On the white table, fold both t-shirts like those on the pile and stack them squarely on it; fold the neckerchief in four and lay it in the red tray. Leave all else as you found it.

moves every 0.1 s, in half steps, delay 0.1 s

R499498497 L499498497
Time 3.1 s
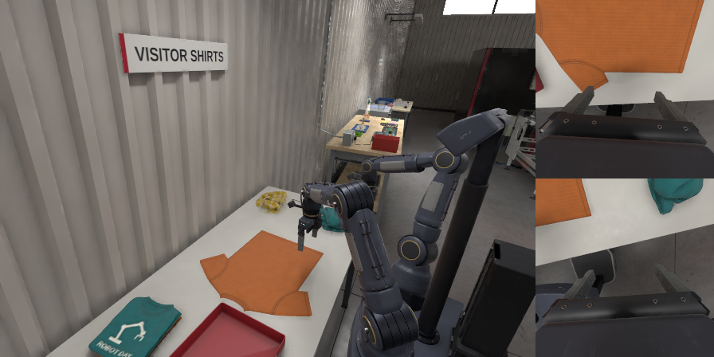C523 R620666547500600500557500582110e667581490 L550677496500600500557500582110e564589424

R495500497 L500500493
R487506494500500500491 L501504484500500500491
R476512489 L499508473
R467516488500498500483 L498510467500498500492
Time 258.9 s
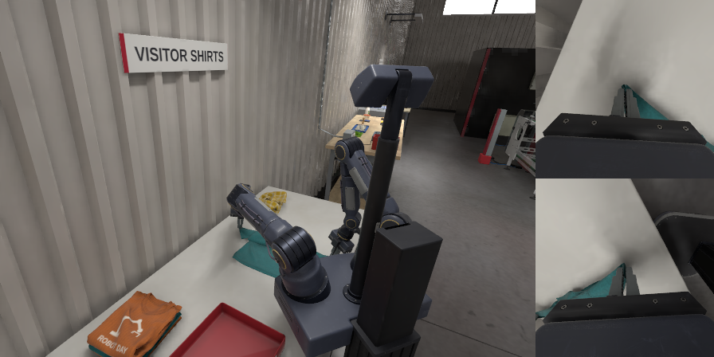C523 R588717527477597512551523417005e588583524 L473717585492599511600507507002e483632504

R507498512503500499500e501502503 L505498511
Re498502499 L504498505
hold
hold
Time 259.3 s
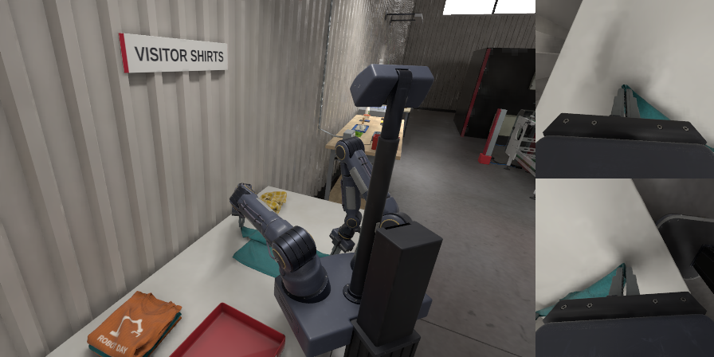C523 R588717529477596513551523417005e587583524 L474717586492599512600507507002e484633505

hold
hold
R501500498
L499498497
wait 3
R501494496 L501494496
R499488494 L497488493
R497482491497500501500 L497482491499498502500
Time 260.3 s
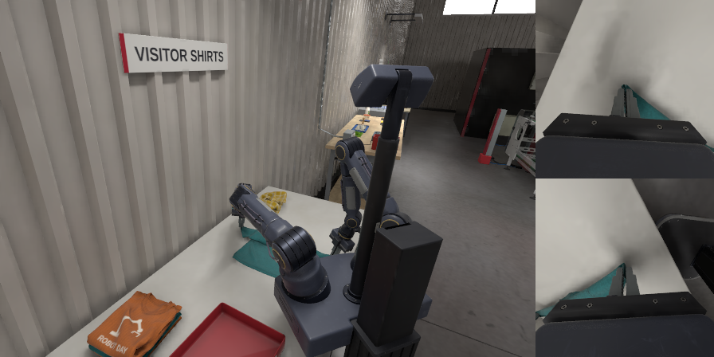C523 R588716528477596513551524417005e588582523 L473716586492599512599507507002e483632505

R494478487 L497478486497498501500
R494476484496500499500 L495474482497500501500
R492476480 L493474478497500501500
R491480477496500499500 L491478477497500501500
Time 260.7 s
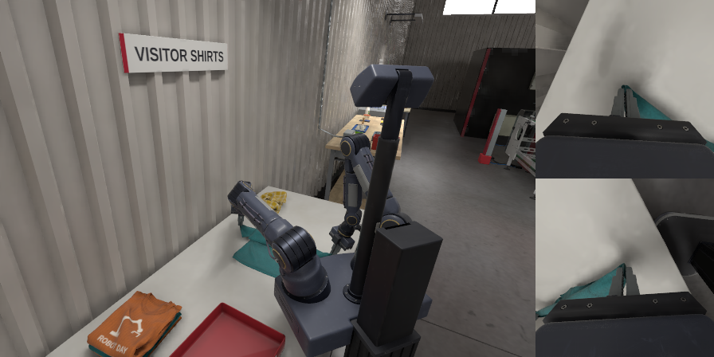C523 R587712526477597511551521417005e593576519 L472712583491599510599508507002e481627502

R489486476496500499500 L491484474496500499500
R488488475494500498500 L489488473496500499500
R487490472494500498500 L488490471496500499500
R487492470494500498500 L487490470
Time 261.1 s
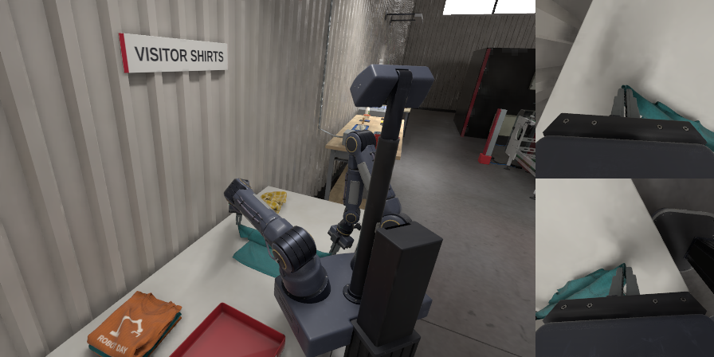C523 R584709521478597507551518416005e595573516 L470709578491599507599508507002e478623499

R486494467496500499500 L486492467497500501500
R486494467494498501500 L487494470496500499500
R488498468493498500500 L487496470
R489504473493500500500 L487502472498500496500
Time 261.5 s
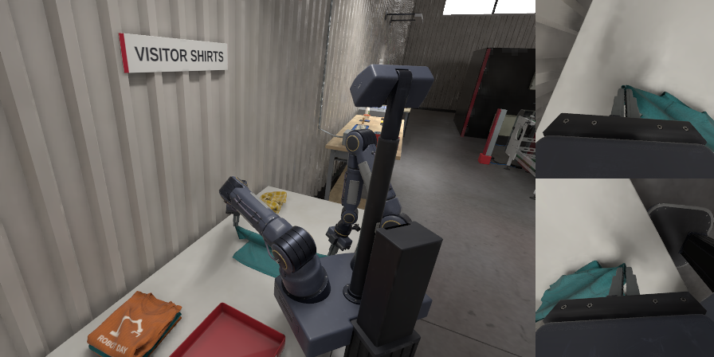C523 R581707514478598503552514416005e594572514 L467708572492600505599508507002e474620495

R489512476493500500500 L491510474497500493500
R490520479494500501500e472522513 L493520478497500493500
R495526482494500501500e467530517 L494526484499500494500
R498524489494498501500e473530518 L495524489500500493500
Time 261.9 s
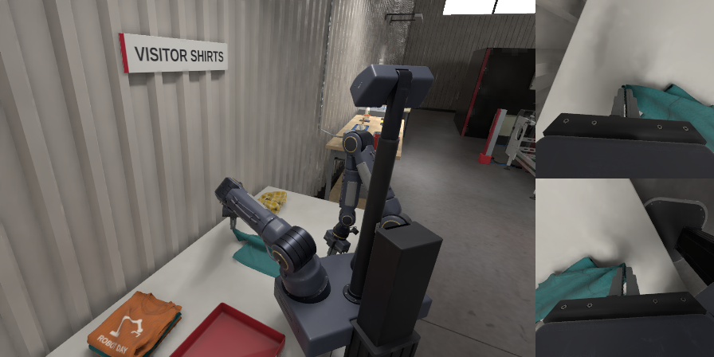C523 R579711510479598499552510415005e589576516 L464711567496600503600504507002e471622493

R500522493e482526519 L499520494501500491500
R501516496499500502500e486522517 L502516497500500493500
R501512498499500502500e492514512 L502510497501500496500
Re497508508 L501504498
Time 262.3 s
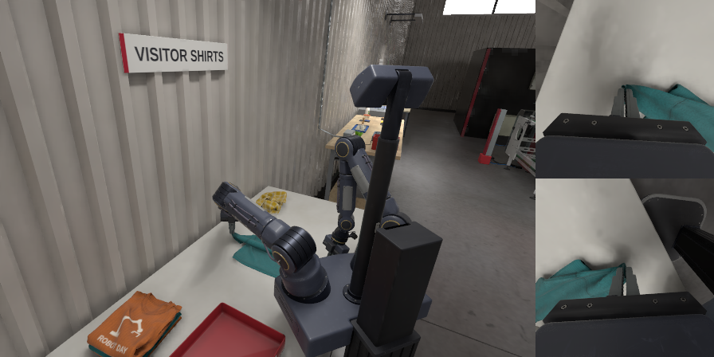C523 R578715509478597496552509415005e585581519 L464715566501600503600499507002e469625492

hold
hold
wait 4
L504498498
hold
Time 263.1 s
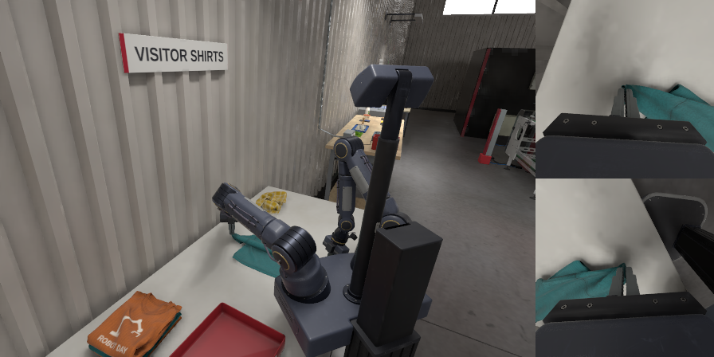C523 R578716509478597496552509415005e585581520 L464716566502600503600498506002e469625492

L503498499
hold
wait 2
R501502498
R501504498500502500507 L501500498498500499510
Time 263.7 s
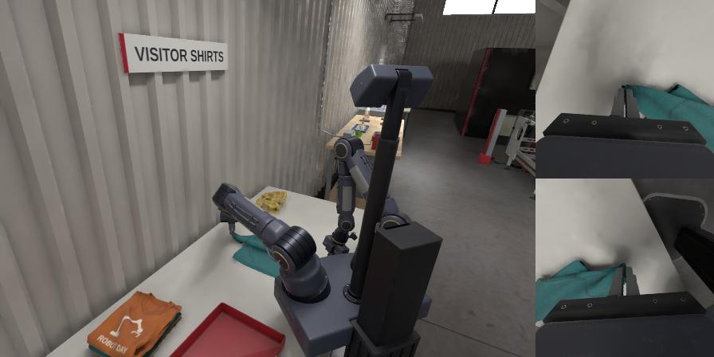C523 R578716509478597496552509415005e585581520 L464716566502600503600498506002e469625492

R504504498 L501504498498500496500
R504506498500500500519 L498506499498502496521
R505508496 L496504499498502496500
R508506496498500499500 L496504499497500493500
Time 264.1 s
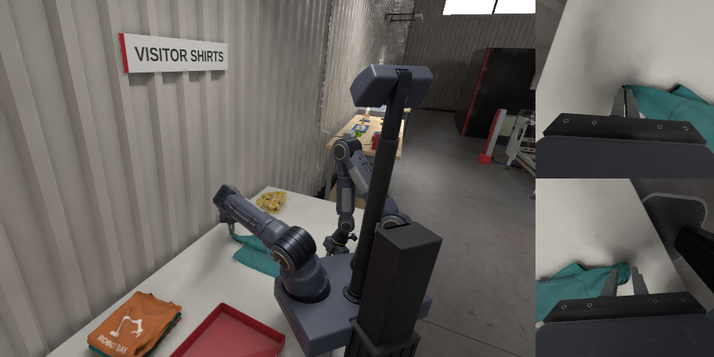C523 R578717509478597496552509415024e583583520 L463717566504600501600496506017e470628493

R513502492494500498500 L489502498498500499500
R517500489491498496500 L481500497498500506500
R522500486488498497500 L473498497498500511500
R524500485488498497500 L471498497499500512500
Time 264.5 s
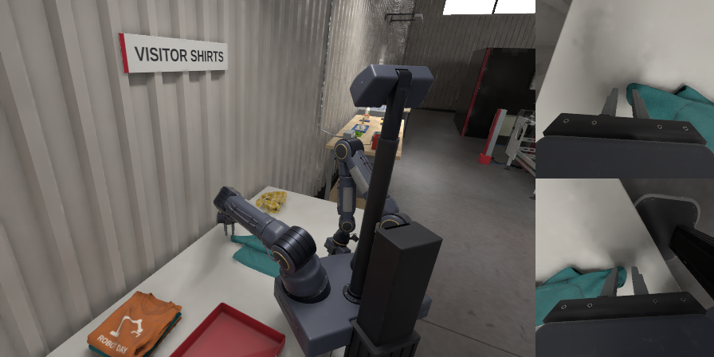C523 R582718507480597490553502415024e589583525 L459718566502600500600498506023e471630494

R518496488489494498500 L479494496501498510500e497504501
R511490495492490497500 L488488497499494509500
R502476508497488498500 L499474497498490506500
R497460519498484499500 L508458498499488504500
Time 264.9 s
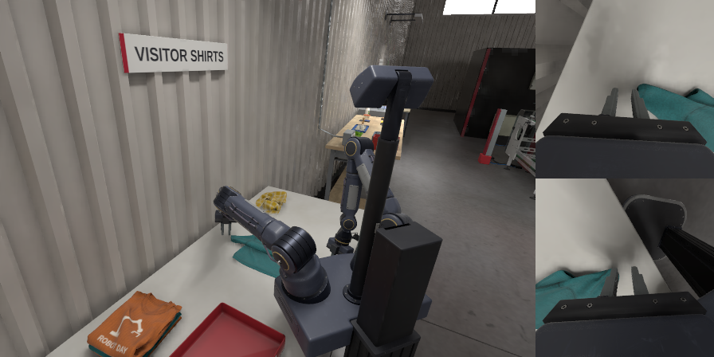C523 R584714507483597483559496419024e603582529 L456714566496600499599504511023e471628494

R492452526501482498500 L511450498501488503500
R490454529503482499500 L516452498500486500500
R486464529503480499500 L517462499500484500500
R485476526504476501505 L520474499500482500505
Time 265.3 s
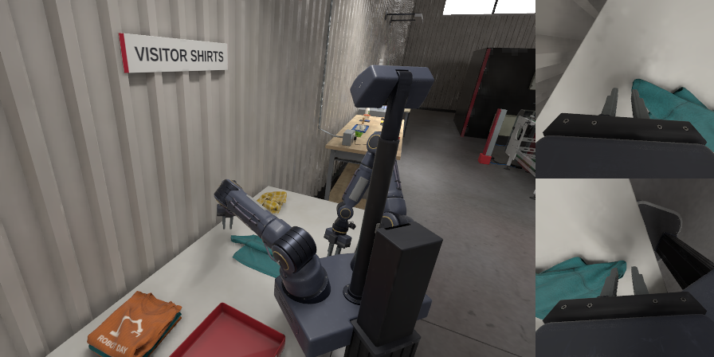C523 R582706513486597483569497427024e624579530 L459706566495600499598505520023e471621493

R483484525504472501500e521510512 L526484498501480498500
R481488526506472499500e513512513 L534486496501478498500
R480490527507470500500e504512512 L543486497501478498500
R477490528507470500500 L548488496501478498500
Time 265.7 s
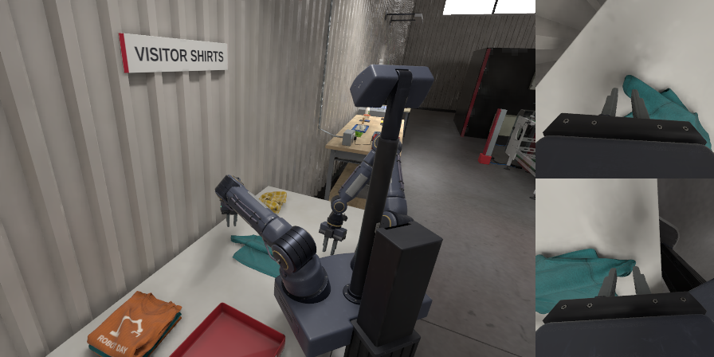C523 R577703519490598484584500446029e627580532 L467703566496600499593504537028e473617493

R477490528506470502500 L548488496502478497500
R474492528506470502500 L551492495501478496500
R474492528507470500500 L553492497499478497500
R475494527507472500500 L553492497501478498500e509488504
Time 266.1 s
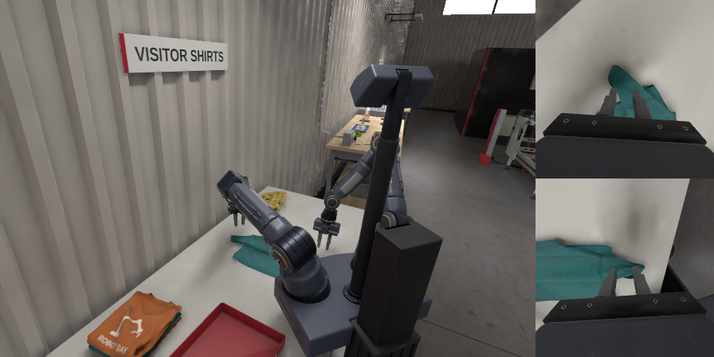C523 R572701525493599487593502463029e626582534 L476701565498600499587502550028e475612493

R475496524507470500500 L551494495501478498500
R474496521507470500505 L547496495501478498506
R475496519507468500500 L544498496499478497500
R477498516506466502500 L539496495499478497500
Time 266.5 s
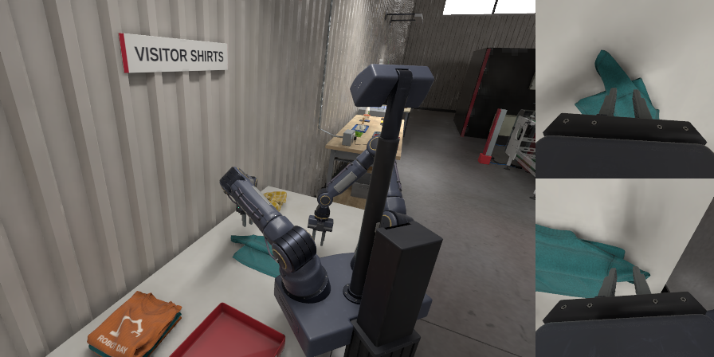C523 R566701530495599490599503485032e622584536 L486701565500600499577501564028e477609494

R478500514508466503500 L535498497499478497500
R478500514508464503500 L535500497499476497500
R478500514506464502500e491520513 L535500494497476498500
R478502514506466502500e493520514 L534500496497478498500
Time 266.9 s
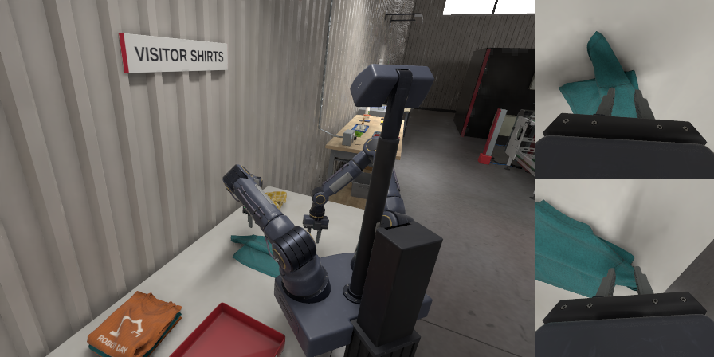C523 R562701533496600494599505512034e620587538 L493701564502600498565500576034e480608496

R480502516508466503500e491516511 L534500496497476498500
R479502513508464503500e489514509 L532502495499476497500
R479502513508464503500 L532502495499478497500
R481504511506464502500 L529502496498476499500
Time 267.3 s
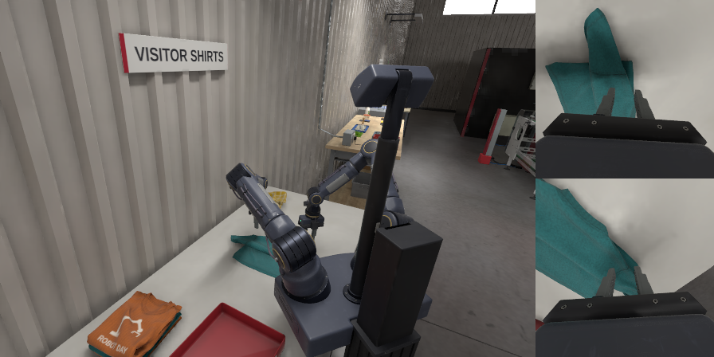C523 R557702537495600498593505537034e618590540 L500701564504600497551500586034e483607497

R481504514506464502500 L529504496497476498500
R482504512508466503500 L529506496497478498500
R483506511508466503500 L527506496498478499500
R484506509506468502500 L525506495499478497500
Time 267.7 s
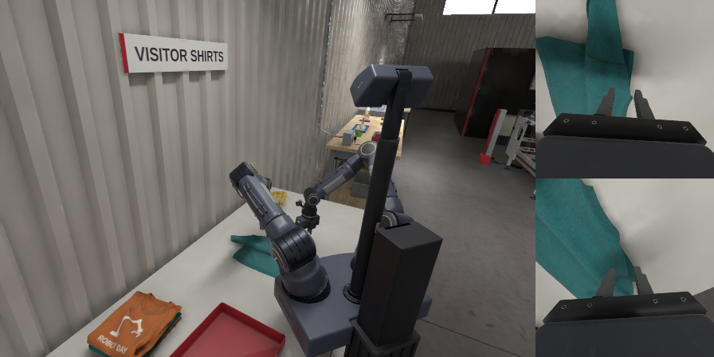C523 R553703540494600501580504560034e616593541 L506703563505600496535502594034e485606499

R487506508506472502500 L519504496499482497500
R489506505503476502500 L517504497498486499500e501510506
R492504504503482502500 L512504496498488499500e499510504
R495502504502488501500 L508502496498492499500
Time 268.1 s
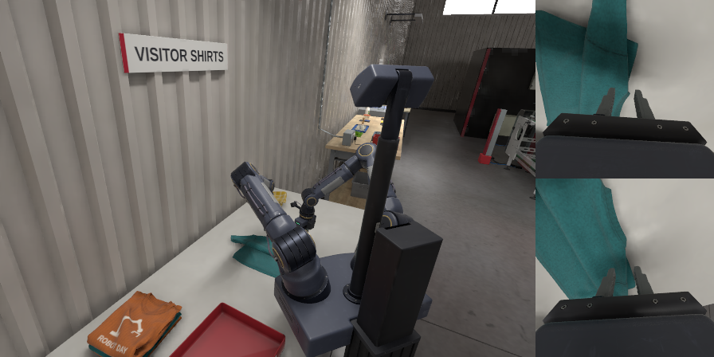C523 R551704541493600503568503574034e615595542 L510704563507600496524502597034e486607499

R497500501502494501500 L504500498500496500500
hold
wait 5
L499500497
hold
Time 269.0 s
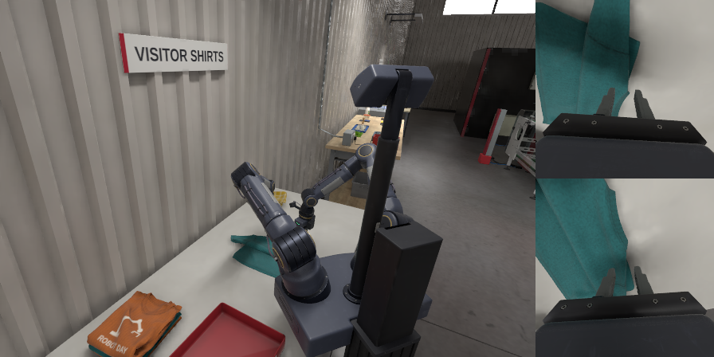C523 R550705542492600504566503575034e615595543 L510705563507600496522503597034e486607500

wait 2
R499504497 L501502498
R498508496501502498500 L501506496500498500500
R496514495501504498500 L501514496
R496520495500506500500e489518509 L501520496502496501500
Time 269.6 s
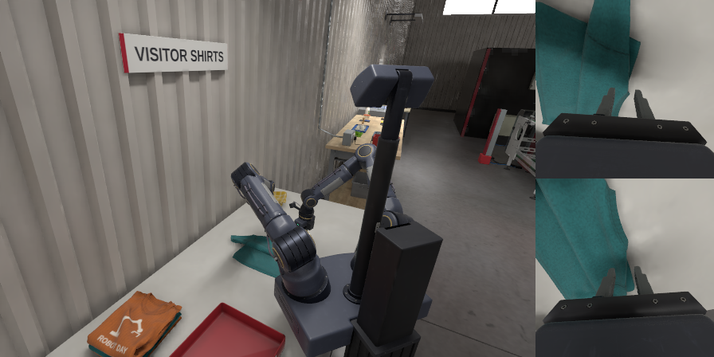C523 R550706541493600504566502575034e613596543 L510706562507600496521503598034e486608500

R497524493498506499500 L501524496502496501500
R497526493498508499500 L501524496502496501500
R496526495500508500500 L499524497502496501500
R498524496500508500500 L499524497502496501500
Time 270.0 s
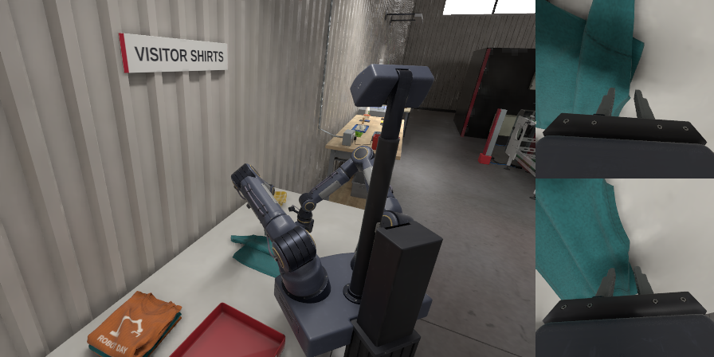C523 R549711541494600503570502571034e609600544 L510711562507600497519502598034e486610501

R499522497 L501524498
R501522498 L501522498500498500500
R501520498 L501520498
R501516498 L501516498
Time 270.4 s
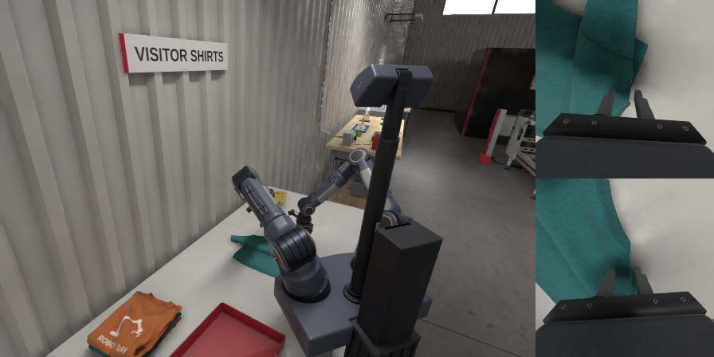C523 R549717540494600503572502569034e607603545 L510716562507600497517502599034e487612502

R501512498 L501512498
R501508498 L501508498
hold
R501500498500502500495 L501500498500500500494
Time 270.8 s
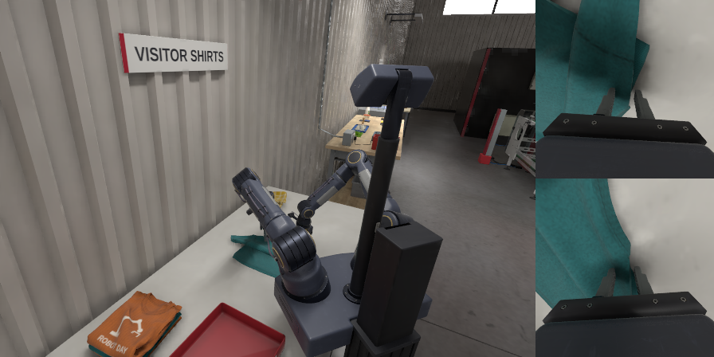C523 R549719540494600503572502569034e606604546 L510719562507600497517502599034e487614503

R499498497 L501498496
R496498495500500500489 L500498493500500500488
R496498495 L500498493
R497498493500500500483 L499498494502500501494
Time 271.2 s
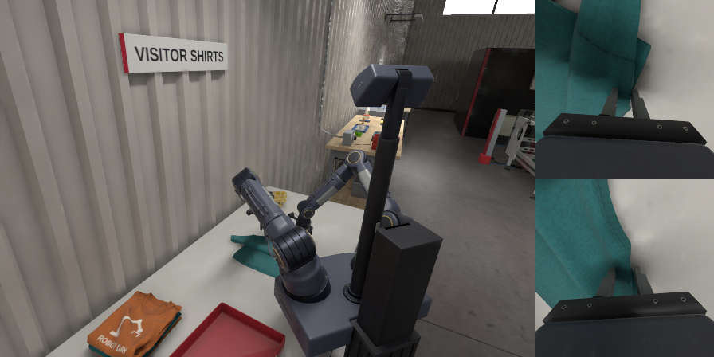C523 R548719540494600503572502569030e605604546 L510719561507600497517502599022e487613503

R497500493 L499498494
R497500493500500500494 L500498493500500500495
R496498495 L500498493
R496498495500500500497 L500498493500500500496
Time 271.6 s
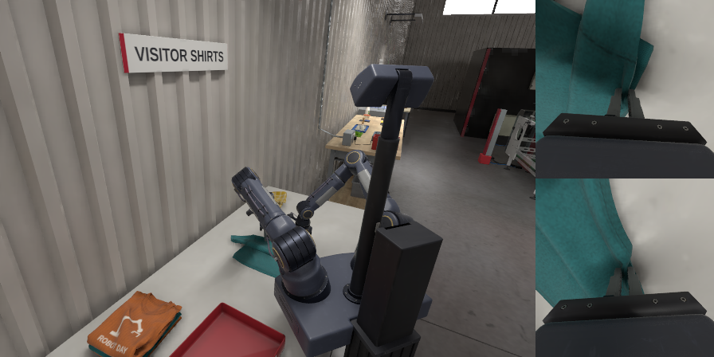C523 R547719539494600503572502569011e604604545 L509719560506600497517502599011e486613502

R496500495 L500498493
R496500495500500500495 L500498493500500500495
R497498493 L500498493
R499498494 L500500493
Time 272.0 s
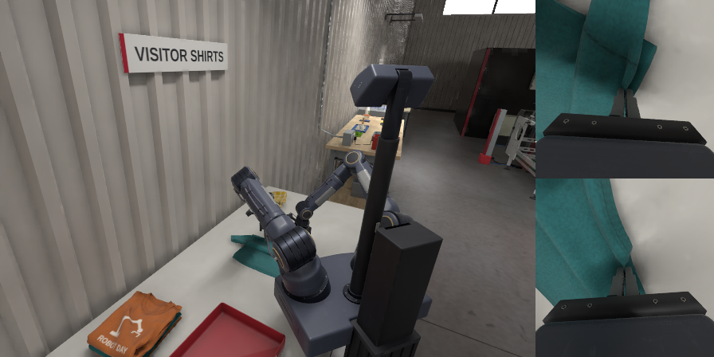C523 R546719538494600503572502569003e603604545 L509719559507600497517502599003e486612502

hold
R499500497
hold
hold
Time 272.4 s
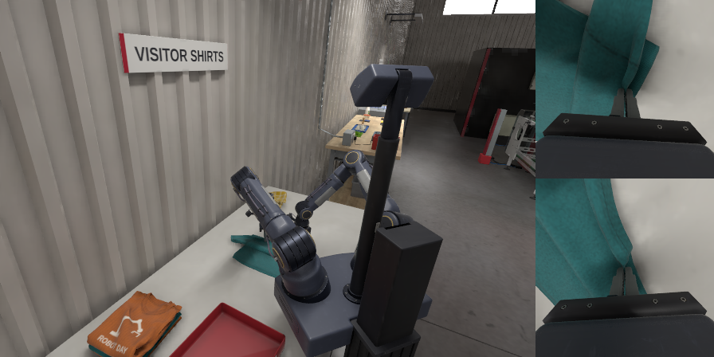C523 R546719538494600503572502569003e603604545 L509719558507600497517502599003e486612501

hold
R503494502 L503492499499500502500
R505488503499500502500 L503486502
R506480506496500502500 L504480505496500502500
R508474510493500503500 L504474508493500503500
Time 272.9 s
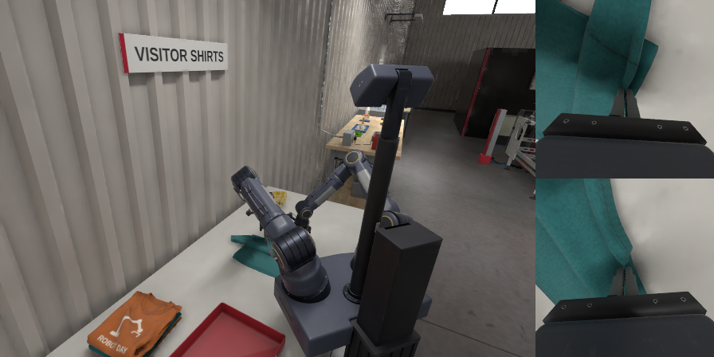C523 R546718538493600502572503569003e605603545 L509718559506600496517503599003e487611502

R510472514492500504500 L507470512492500504500
R512474518491500506500e550506512 L509472516491500506500e520510513
R513476521489500505500 L509476518489500505500
R514480522489502505500 L508480520489500505500
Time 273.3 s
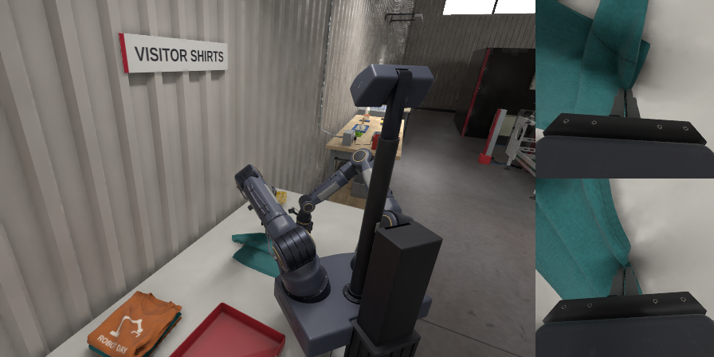C523 R548712542490599496572510569003e615603547 L511712562502599490516509598003e491612504

R514484522489502505500 L510484521489500505500
R513486523489500505500 L512488522488500507500
R515488524488500507500 L514488526488500507500
R516490527488500507500 L516488527488500507500
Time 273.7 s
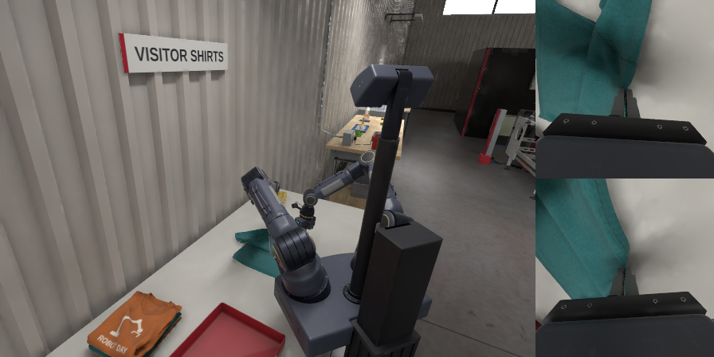C523 R551709547486598488572518567003e624606548 L513709567499598482516518597003e499617510

R516492530488500507500 L516490527488500507500
R516492530489500505500 L516494530488500507500
R514494529489500505500 L516496530491500506500
R512496525491500503500 L515496524492500504500
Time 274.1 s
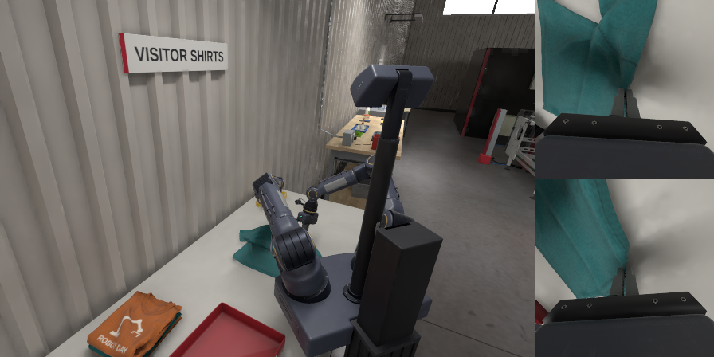C523 R555707554482596480571527565003e631611550 L516707574495596473515527595003e511628516

R509496518493500503500 L509496518495500504500
R507498512496500502500 L508498510496500502500
hold
hold
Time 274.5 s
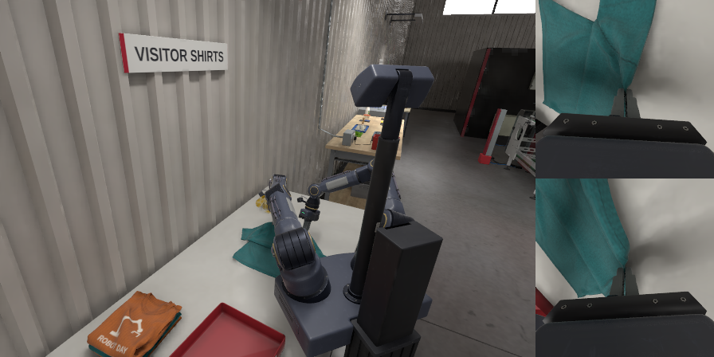C523 R557707558480595476570531564003e633613550 L519707578493595470514531594003e521639518

hold
hold
hold
hold
L498498492
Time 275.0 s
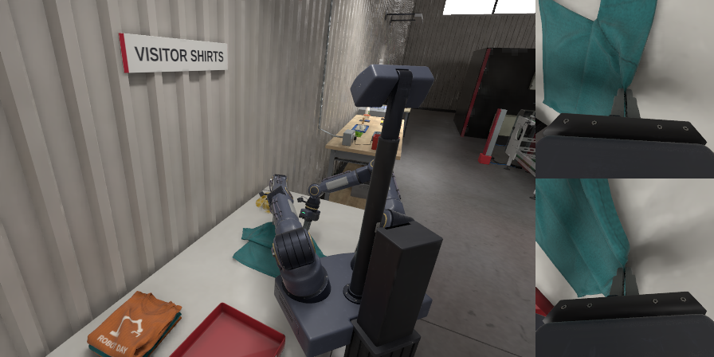C523 R557707558480595476570531564003e633613550 L519707578493595470514531594003e521638518

hold
hold
hold
hold
B504496500
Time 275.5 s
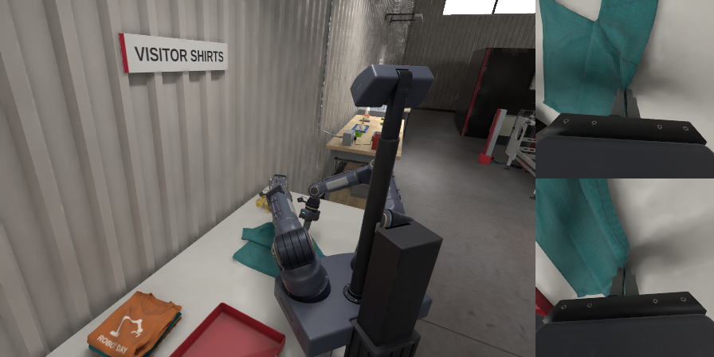C523 R557707558480595476570531564003e633613550 L518707578493595470514531594003e520637518

B512486499
B523474499
B532465499
B536461499
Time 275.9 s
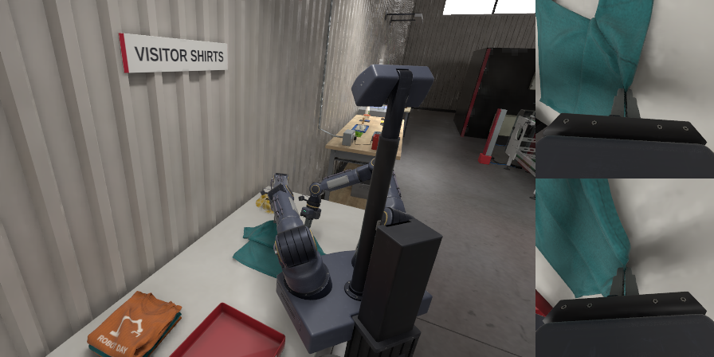C523 R561707567480595476570531564003e639613562 L523707586493595470514531594003e526638530

B536460499
R501496496 B532464500
B525472500
L498496492500500500500 B515484500
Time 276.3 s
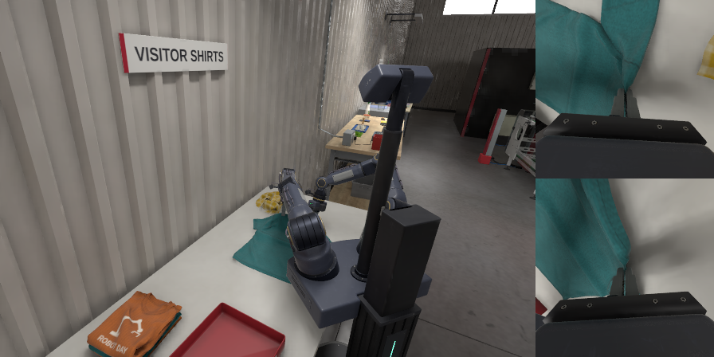C523 R572707587480595476570531564003e649613580 L534707607492595469514531594003e535637548

hold
L495496489
hold
hold
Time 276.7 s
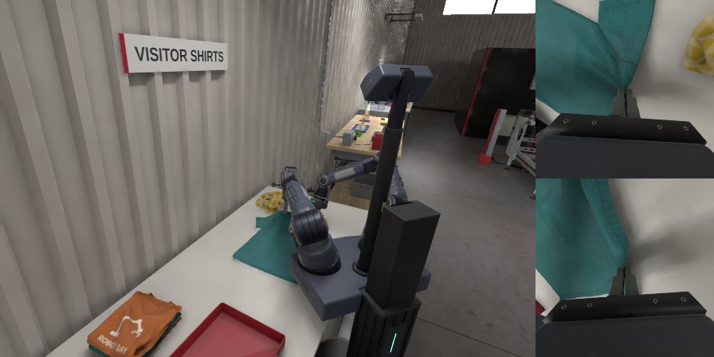C523 R572706589480595476570531564003e649613581 L534706609492595470514531594003e537638550

hold
hold
hold
R500502500 L501502496503500499500
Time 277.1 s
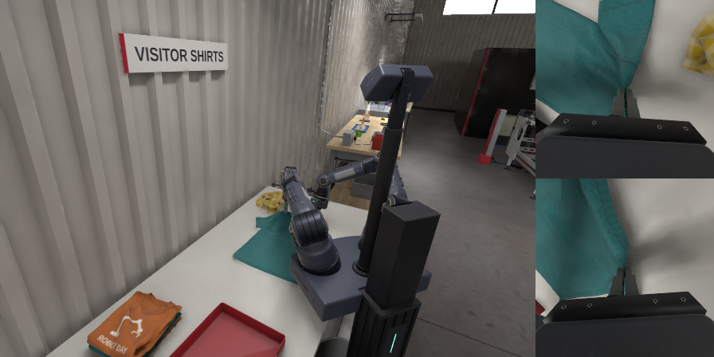C523 R573707590480595476570531564003e650613582 L535707610492595469515531594003e537638550

R503506502503500499500 L503506499506500499500
R504512505504500498500 L502510504508500498500
R506514506505500496500 L504514505508500498500
R506518506507500497500 L504520505511502498500
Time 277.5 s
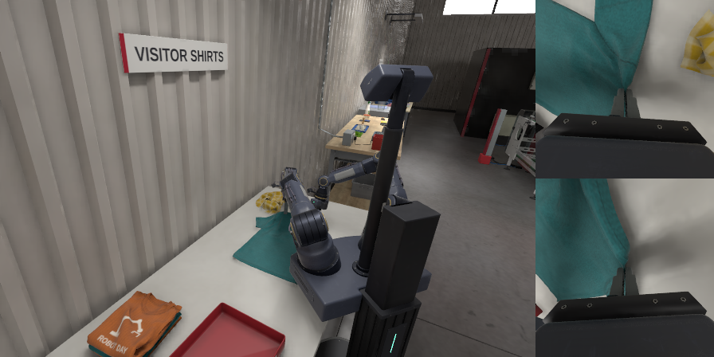C523 R574709591482596478571528565003e649614582 L535709611493596474515527595003e534635549

R506522506507500497500 L504524505514502497500
R504526505508500496500 L501524503514500497500
R502528501508500496500 L502526501514500497500
R500528500508498496500 L500528500514500497500
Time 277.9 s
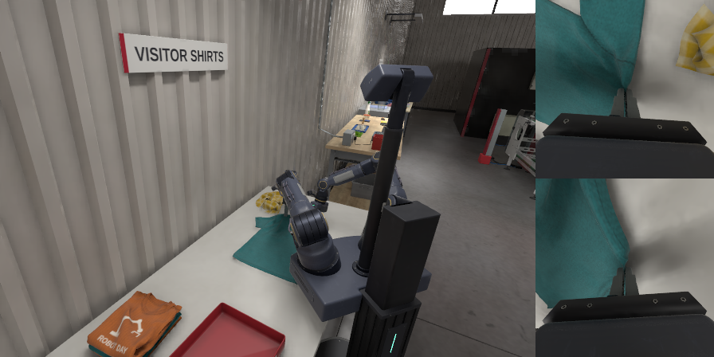C523 R575714592484597482571524566003e646614582 L536714612494598482516519597003e529631548

R501526498507498493510 L501526498513500499510
R502516501507500493507 L501516498511500498507
R502508501508500496500 L501506498509502497500
R503502502506500494500 L501500503509500497500
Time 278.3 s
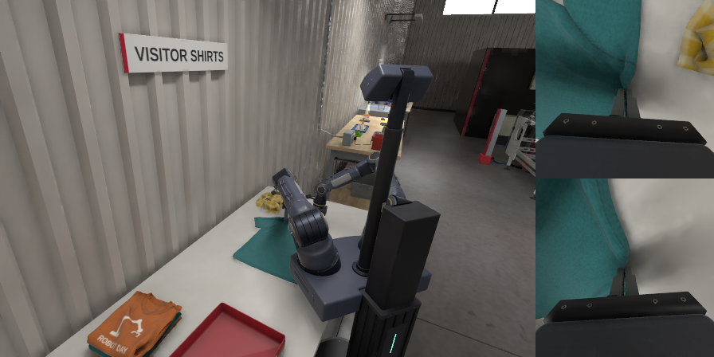C523 R575719593488598487572517567006e642614583 L536719612496599491516510598012e525628547

R503498502506500494513 L502498504509500497513
R506498506507500493500 L502500508509500497500
R511498509507500493500 L504498512509500497500
R514498514507500493500 L506498521512500496500
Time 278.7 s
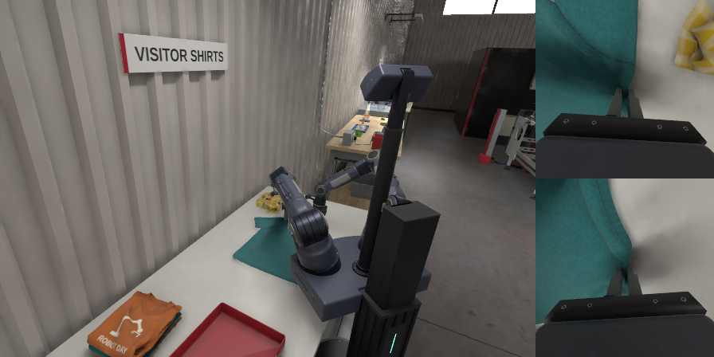C523 R576719594493599492572511568010e639612582 L537719614498600497517503599010e523627546

R520498520509500494500 L505498525514500497500
R519498518509500494500e500500500 L506498523514500497500
R517498514507500493500 L506498521514500497500
R512496508506502494500 L504494512511498498500
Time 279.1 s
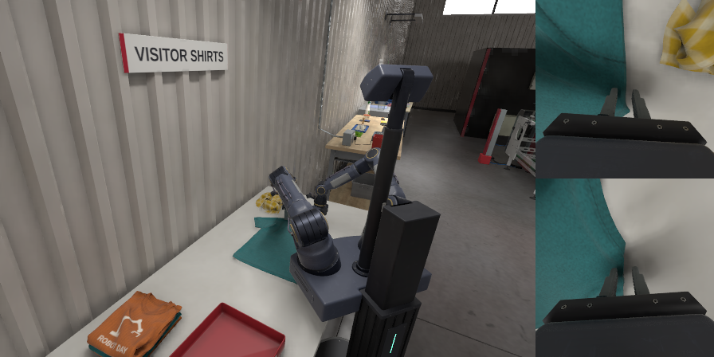C523 R580719598497600498573504569026e639611582 L538719619500600507517493598026e522626546

R506492502505506496500 L501490503507498497500
R505480496502508497500 L499480497504498498500
R503470495501508498500 L499472494
R502464494500508500500 L500464493500496500500
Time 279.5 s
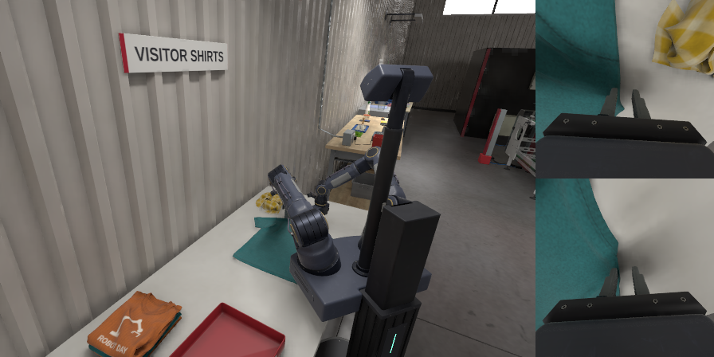C523 R581717599500600500576500565026e639607580 L538717621502599511515489598026e521623545

R502466494500508500500 L501464491
R502472494500508500500 L500470493
R501478496 L498478492
L499488494500498500500
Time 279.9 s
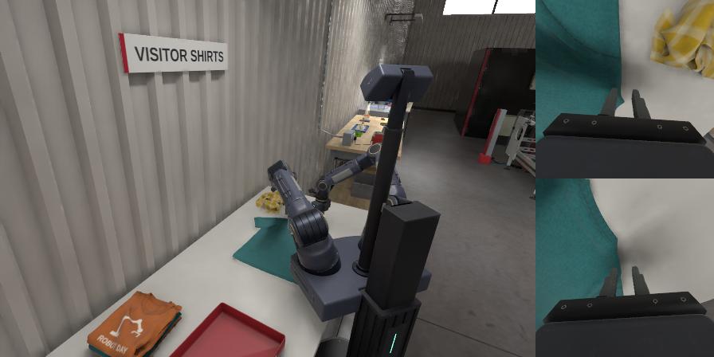C523 R582710598500600500579500561026e640603578 L538710619502599511514489598026e520618544

R499494497
hold
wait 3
L501498498
L500498500
